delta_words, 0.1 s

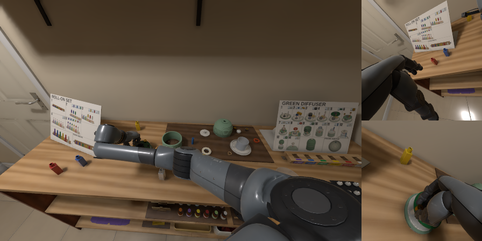R -271 550 464, 0 100 -1, 46 1 89, 9, tips 16 33 123, 25 59 124, 6 57 124, -13 42 57. L -548 319 72, -1 100 -1, 43 -1 -90, 96, tips 17 13 122, 29 -106 123, 6 -107 125, -18 -107 121. Base. Head -25 38. Camera 611, 0 62 79, 100 0 0

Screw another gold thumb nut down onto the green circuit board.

R right 0 tipaway 0 close 2i500500500m500500500r500499501 L left 1 tipaway 0 B500500500 E501500
